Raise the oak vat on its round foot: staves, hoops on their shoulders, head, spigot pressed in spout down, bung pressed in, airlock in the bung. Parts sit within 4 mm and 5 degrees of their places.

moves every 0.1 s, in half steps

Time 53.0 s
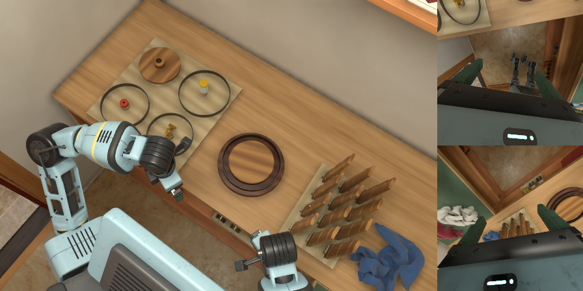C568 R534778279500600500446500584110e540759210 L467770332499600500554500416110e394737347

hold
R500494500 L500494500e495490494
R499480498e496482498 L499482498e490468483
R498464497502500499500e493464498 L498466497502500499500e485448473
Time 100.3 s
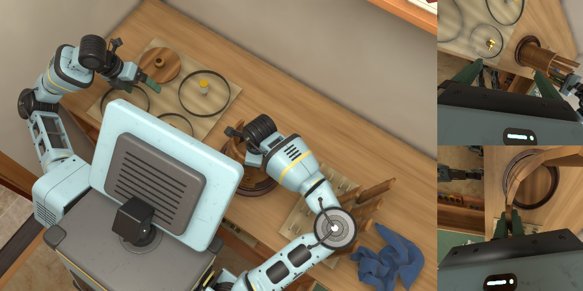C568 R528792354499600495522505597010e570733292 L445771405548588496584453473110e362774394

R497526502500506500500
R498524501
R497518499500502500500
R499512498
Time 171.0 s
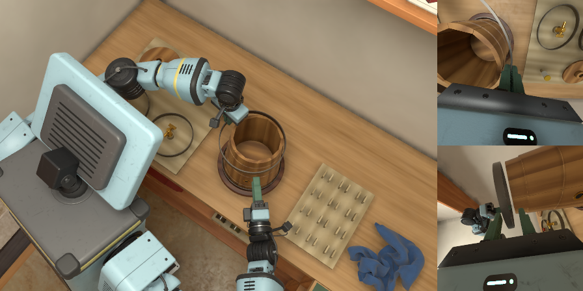C568 R530787339495500600500600500036e514764212 L510787386499600501430498571003e436746401

R500498503 L503502500495500497500
R499496508503502500500 L503504503495500497500
R498496513 L501508504
R499498511500500500500 L500510503
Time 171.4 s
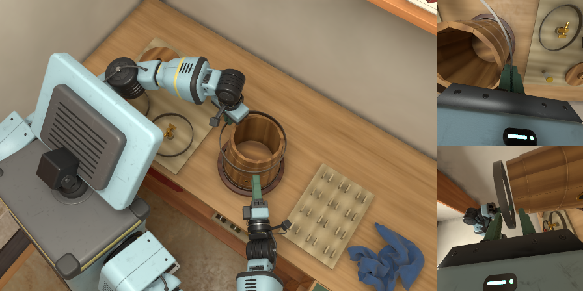C568 R530787340496499600500600501036e515764213 L510789387500600499430501571003e436747402

R500498513 L500510500
R500500516 L502510499
R499502514
R499500511
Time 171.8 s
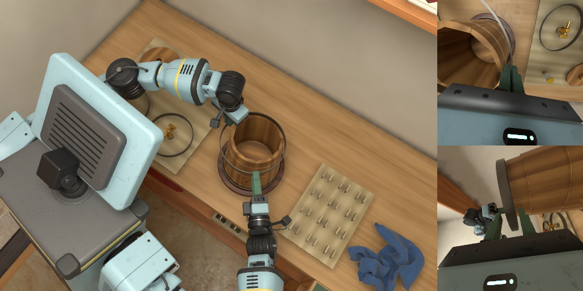C568 R530787343496499600500600501036e517766215 L510791387500600499430501571003e436748402

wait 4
R500500500500500500464
hold
hold
hold
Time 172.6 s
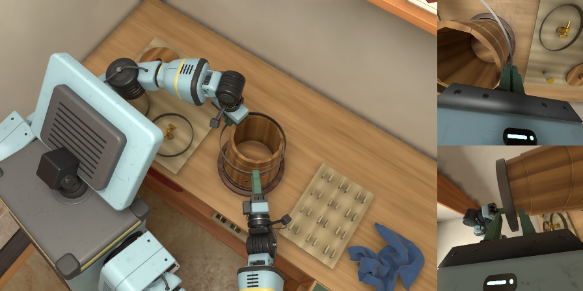C568 R530787344496499600500600501036e518766216 L510791387500600499430501571003e436748402

hold
hold
hold
hold
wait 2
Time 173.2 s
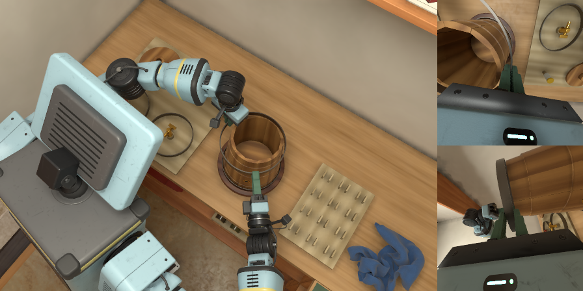C568 R530787344496499600500600501018e518766216 L510791387500600499430501571003e436748402

L500500500500500500531
hold
hold
hold
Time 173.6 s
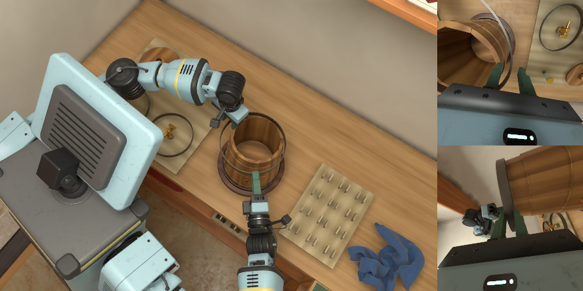C568 R530787344496500600500600500018e518766216 L510791387500600499430501571034e436748402

hold
hold
L499486498500498497500
L497462497500496494500
L492454488504490486500
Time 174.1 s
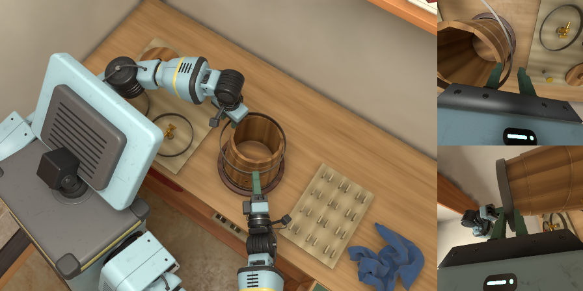C568 R530787344496500600500600500018e518766216 L510787387502600499429502570034e435747403

L486468475507482475500
L481486469508474467500
L480496465507470459500e454490553
L480502462505468454500
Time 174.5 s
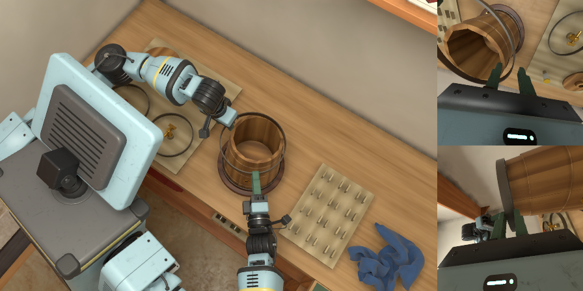C568 R530787344496500600500600500018e518766216 L507783380525596508420516557034e427744413

L479502460502466448500
L478502459499464440500
L479502457495466436500
L479502457492468436500
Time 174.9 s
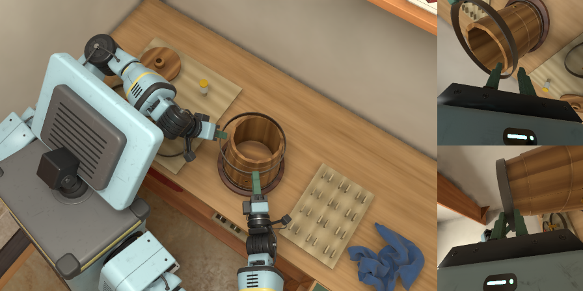C568 R530787344496500600500600500018e518766216 L502783372561577519423552536034e420744420

L478500459489470435500
L476500457485474434500
L476502457482480431500
L475506458482484431500
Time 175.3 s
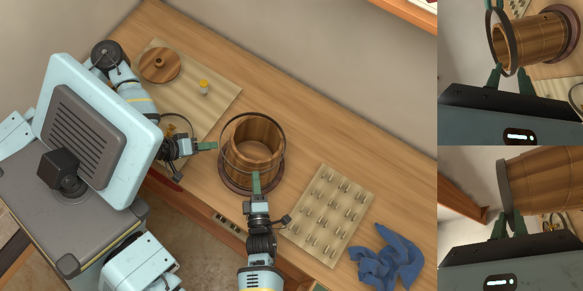C568 R530787344496500600500600500018e518766216 L497783362586542527452586517034e423752419

L480516467481488435500
L491526481482492442500
L511528498486496454500
L532520509491498468500
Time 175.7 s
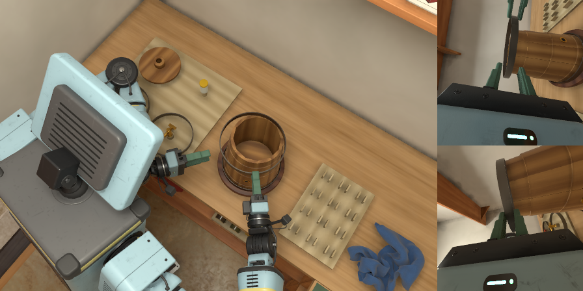C568 R530787344496500600500600500018e518766216 L495788358595507530492600502034e427767415

L530510511497500484500
L514504504499500496500
hold
L500500500
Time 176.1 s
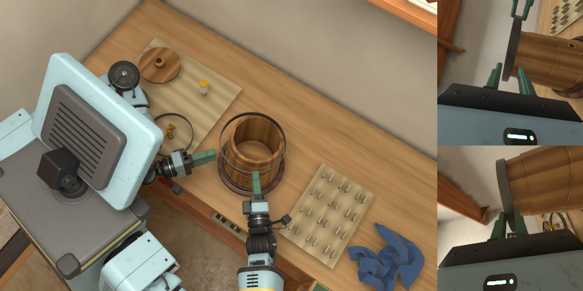C568 R530787344496500600500600500018e518766216 L499789359595501530499600500034e427770415

hold
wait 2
L501498502
hold
hold
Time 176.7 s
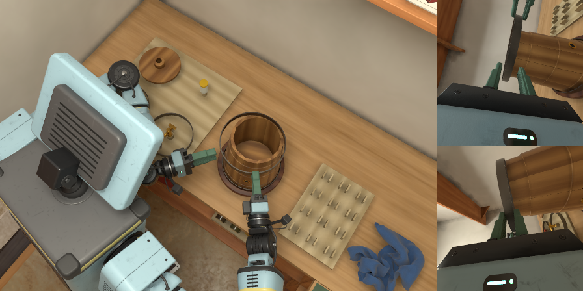C568 R530787344496500600500600500018e518766216 L499789359595501530499600500034e427770415

L510500502499500498500
L521500506
L524500506e503494497
L518498506e503492497
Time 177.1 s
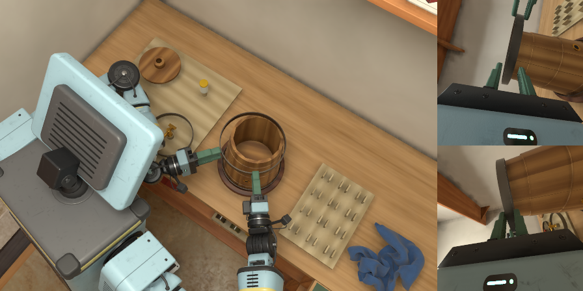C568 R530787344496500600500600500018e518766216 L503789360595500530500600500034e428770415

L513498502e500496497
L510500502e500498497
hold
hold
